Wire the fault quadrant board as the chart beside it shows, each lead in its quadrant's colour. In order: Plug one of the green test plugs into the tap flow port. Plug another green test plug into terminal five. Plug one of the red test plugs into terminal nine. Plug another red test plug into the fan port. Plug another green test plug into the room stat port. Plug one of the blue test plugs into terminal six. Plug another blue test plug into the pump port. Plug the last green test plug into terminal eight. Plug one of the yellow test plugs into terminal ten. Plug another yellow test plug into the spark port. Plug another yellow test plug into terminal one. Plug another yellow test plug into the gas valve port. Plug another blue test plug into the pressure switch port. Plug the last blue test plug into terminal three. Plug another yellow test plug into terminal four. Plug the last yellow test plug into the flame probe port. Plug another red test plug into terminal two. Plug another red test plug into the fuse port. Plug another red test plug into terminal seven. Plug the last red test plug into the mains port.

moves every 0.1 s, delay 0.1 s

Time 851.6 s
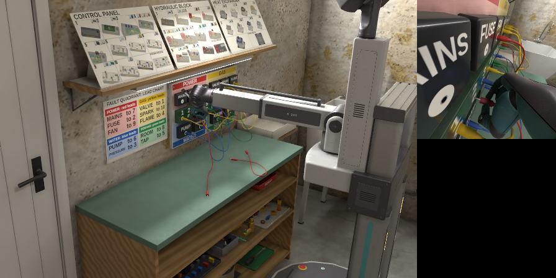C521 R479701830460589520560509579000t517536605i519559605m507534577r492529569l483531562e507655784

Rt502503498i501494496
Rm500500499r500500498
Rt502504498i501493496m500499498r500500497l501500499
Rm500499496r500500496l501500498
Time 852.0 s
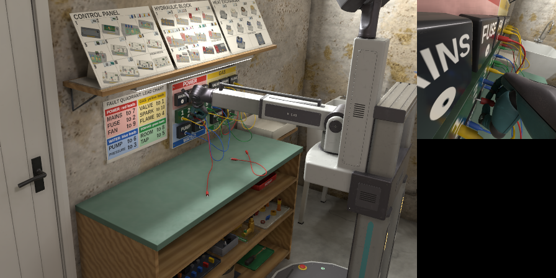C521 R479701830459589520560509579000t516536604i519559604m507534577r492529569l483531562e507655784

R500500500t502505497i501493496m500499496r500499496l501500498
R502500499t502506497i501492496m500500496r499500496l500500498
R503499498m500500497r499500496l500501498
R502497499t500504498i501494497
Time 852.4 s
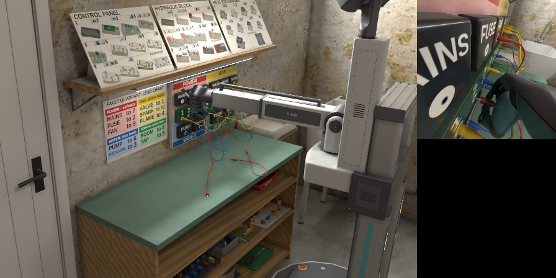C521 R479701830459589520560509579000t517536604i519558604m507533572r492529566l483530559e508655784

R500496500t500502499i501496498m500500502r500500499l501500502
R498498501m500500504r500500502l501500504
R497500502t500503498m500501505r500500503l501500505
R497501503m500501504r500501503
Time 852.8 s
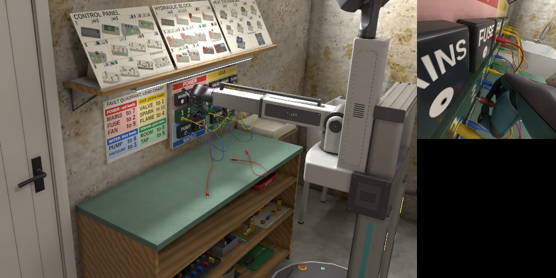C521 R479699829459589520560509579000t518535605i519558604m507533573r492529565l483531558e508654784

R498500503
Ri501495497l501500502
Ri501494497
Rt502504498m500500499r500500498l501500500
